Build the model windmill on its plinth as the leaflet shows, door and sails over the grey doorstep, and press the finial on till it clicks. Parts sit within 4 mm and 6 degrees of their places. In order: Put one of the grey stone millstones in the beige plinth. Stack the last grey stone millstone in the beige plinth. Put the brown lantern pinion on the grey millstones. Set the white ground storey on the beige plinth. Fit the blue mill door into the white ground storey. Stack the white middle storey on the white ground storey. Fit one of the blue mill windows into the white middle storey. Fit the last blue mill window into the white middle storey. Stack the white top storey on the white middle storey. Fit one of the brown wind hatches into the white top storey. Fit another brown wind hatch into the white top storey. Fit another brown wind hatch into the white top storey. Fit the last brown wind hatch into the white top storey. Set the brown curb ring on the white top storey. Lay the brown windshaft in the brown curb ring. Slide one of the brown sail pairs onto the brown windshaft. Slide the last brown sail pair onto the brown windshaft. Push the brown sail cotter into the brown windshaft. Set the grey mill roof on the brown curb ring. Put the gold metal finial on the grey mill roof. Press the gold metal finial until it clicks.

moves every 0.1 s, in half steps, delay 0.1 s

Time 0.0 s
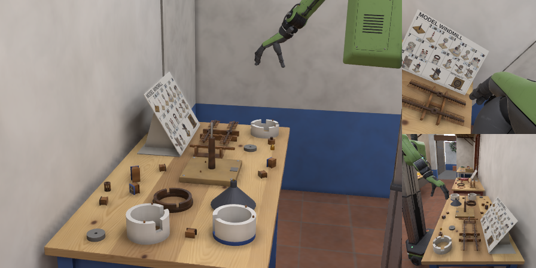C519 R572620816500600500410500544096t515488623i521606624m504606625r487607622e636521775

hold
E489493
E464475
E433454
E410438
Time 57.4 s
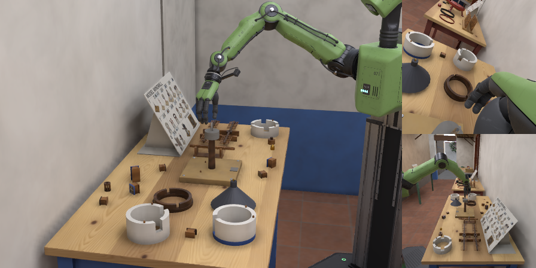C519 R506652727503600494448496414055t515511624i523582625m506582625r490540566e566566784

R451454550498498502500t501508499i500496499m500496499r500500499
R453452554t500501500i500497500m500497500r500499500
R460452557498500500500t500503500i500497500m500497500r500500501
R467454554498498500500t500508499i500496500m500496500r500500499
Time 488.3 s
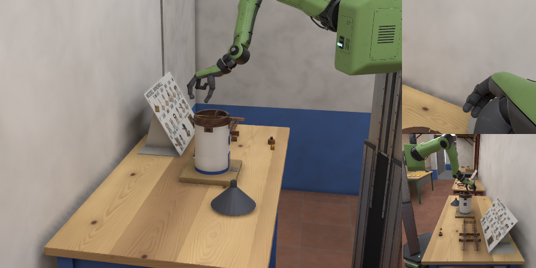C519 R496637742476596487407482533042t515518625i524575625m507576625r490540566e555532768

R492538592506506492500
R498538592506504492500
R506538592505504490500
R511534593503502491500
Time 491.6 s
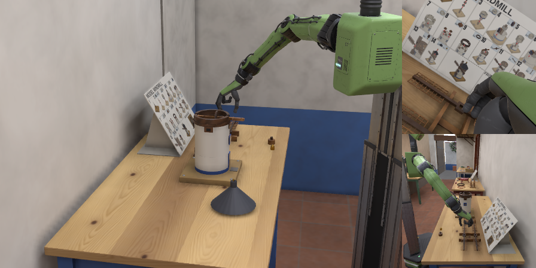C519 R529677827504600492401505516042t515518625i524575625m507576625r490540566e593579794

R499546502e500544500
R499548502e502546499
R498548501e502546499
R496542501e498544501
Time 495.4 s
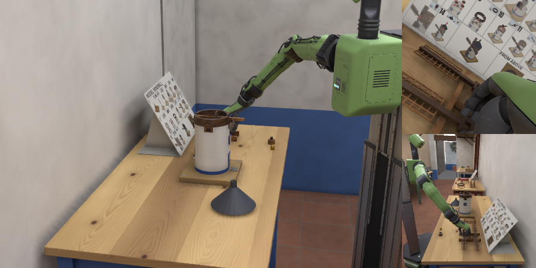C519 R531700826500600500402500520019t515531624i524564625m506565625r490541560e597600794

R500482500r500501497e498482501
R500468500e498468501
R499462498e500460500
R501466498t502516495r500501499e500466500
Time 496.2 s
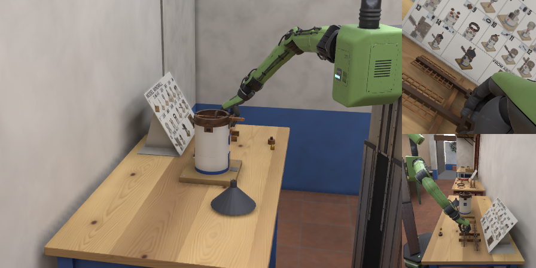C519 R531692826500600500402500520019t515531624i524564625m506565625r490542556e597592794

hold
R497484505496498499500
R493470511491494497500
R489456514486492494500
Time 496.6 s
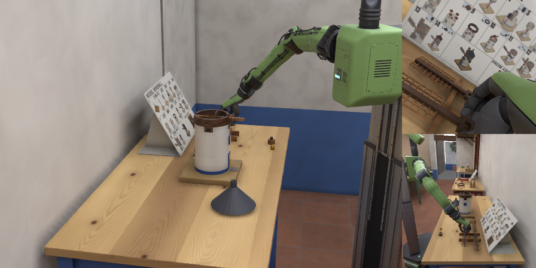C519 R530690827501600497402501519019t515531624i524564625m506565625r490542556e597592794

R491450511483492492500
R493454506486494494500
R497466503488494495500
R500482500
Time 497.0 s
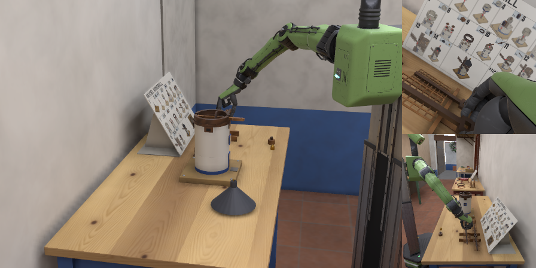C519 R529680828506599487401508513019t515531624i524564625m506565625r490542556e591588793

hold
R500498500
hold
hold
B494500506
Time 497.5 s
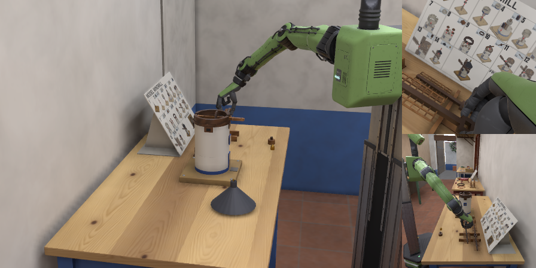C519 R529679828507599485401509512019t515531624i524564625m506565625r490542556e590587793

B485500517
B474499530
R503496497 B464499541
B455498550
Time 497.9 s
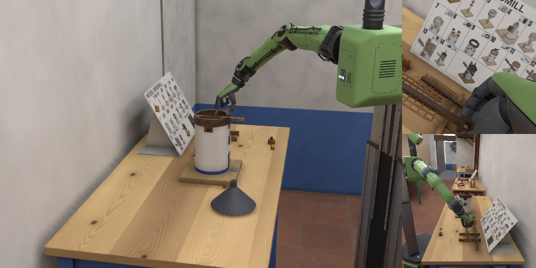C519 R527679824508599485401509507019t515531624i524564625m506565625r490542556e590587792

B447497559
R500500500 B441496567
B436496571
R500500500 B433496573
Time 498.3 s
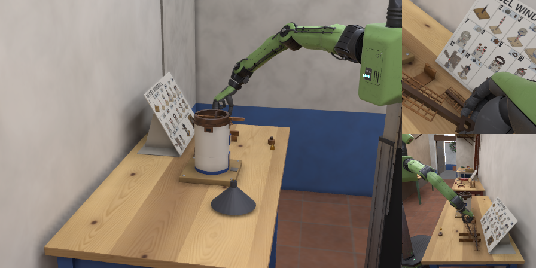C519 R523679809510599487401509490019t515531624i524564625m506565625r490542556e591587788

B432495575
R500500500 B433495575
B435496572
B440496565
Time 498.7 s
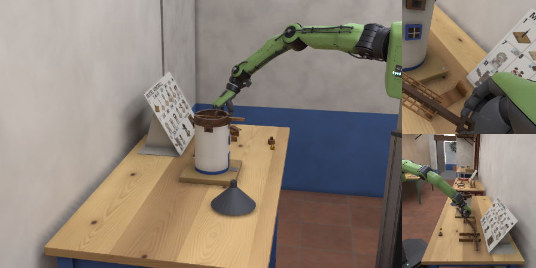C519 R524678789512599490406508468019t515531624i524564625m506565625r490542556e594587784

B446497561
B453497552
R498502499 B462498542
B472499530
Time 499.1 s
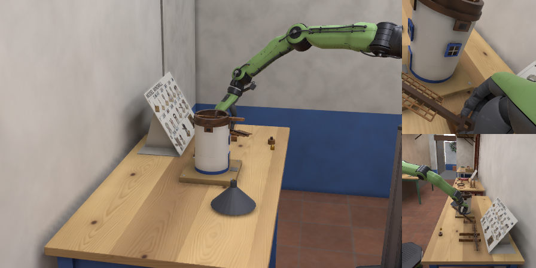C519 R527679774514599492413508451019t515531624i524564625m506565625r490542556e597587782

R499502502 B482499518
B492499508
R497500501
hold
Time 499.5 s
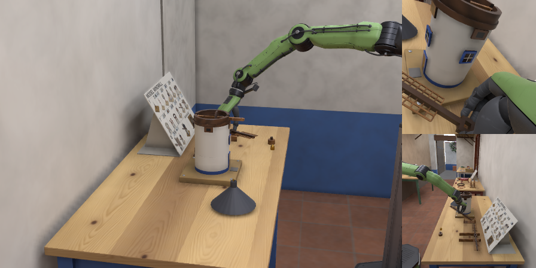C519 R529679770514599493416508446019t515531624i524564625m506565625r490542556e599587782

hold
hold
hold
R506512481504496502500 B500500500
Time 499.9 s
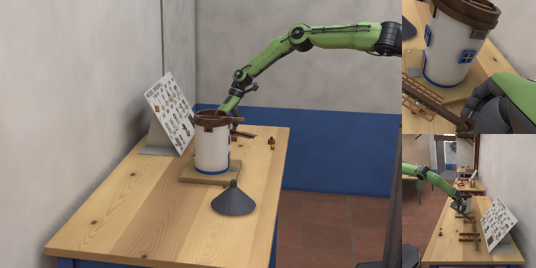C519 R529679770514599493416508446019t515531624i524564625m506565625r490542556e599587782

R513526460507490505500
R525540437511482509500
R538546423513476510500
R551546417515472511500
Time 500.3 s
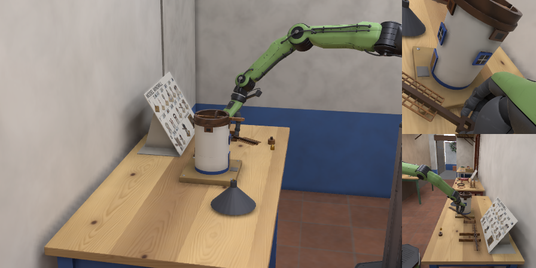C519 R532684762511599498420508441019t515531624i524564625m506565625r490542556e598586781

R559540419512470512500
R567534424510466511500
R570526432509466510500
R570520439506464507500
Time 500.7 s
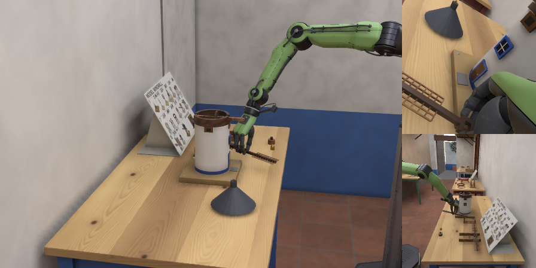C519 R544693746502600510435509425019t515531624i524564625m506565625r490542556e597585779

R569514445504464506500
R566510452504464506500
R566506459504464506500
R564506462502462505500
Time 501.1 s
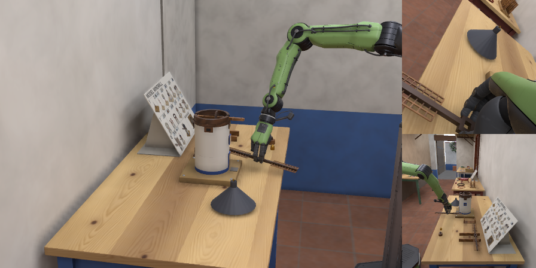C519 R559697734493599513456509411019t515531624i524564625m506565625r490542556e598586780

R563504466500462504500
R563504470501464503500
R562502477503464503500
R563502479503462503500
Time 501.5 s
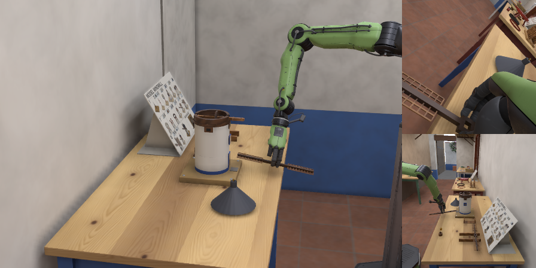C519 R572698727485598512482509402019t515531624i524564625m506565625r490542556e599587781

R562502483503462503500
R560502487503464503500t503515495i498490497m500492497r499501499
R559502490505464504500
R557502494506464507500
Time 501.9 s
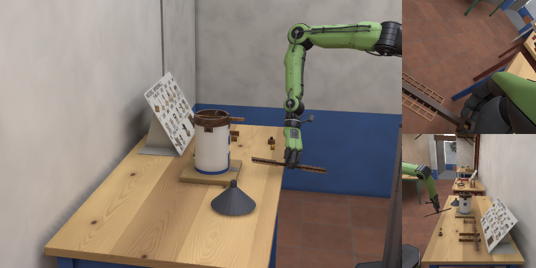C519 R585698724479597509509511401019t515530624i524564625m506565625r490543556e599586781

R554500495507464509500
R547498496508466512500
R540498498508466512500
R528494495506468516500
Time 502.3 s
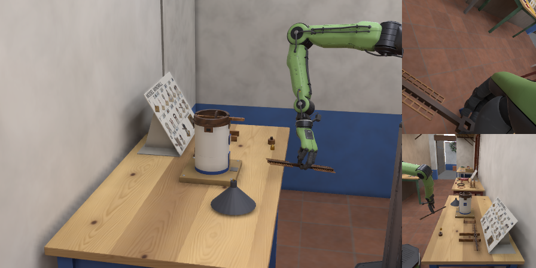C519 R596698723470595507534518408019t516530624i524564625m506564625r489543555e598586780

R517490492507470520500
R508488492508472523500t501516496
R502488496509474524500
R496488500511476524500
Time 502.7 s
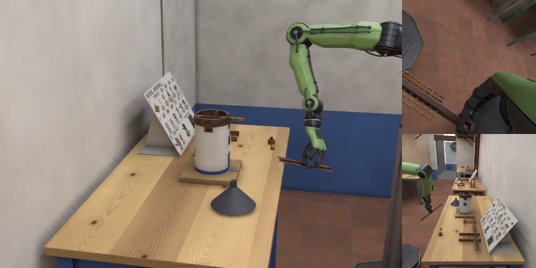C519 R600696722455589503551528419019t516530624i524564625m506564625r489543555e597585778

R489488504510478526500
R481486503512480529500
R474480500511480531500
R465476496510482533500
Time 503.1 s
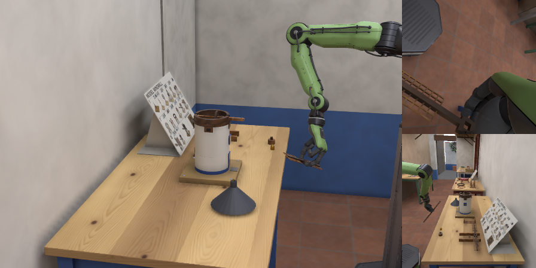C519 R597693722438578501556545430019t515530625i524564625m506564625r489543555e597585778

R459474495510486533500
R454470495510488533500
R450466496511488535500
R447464497513490536500
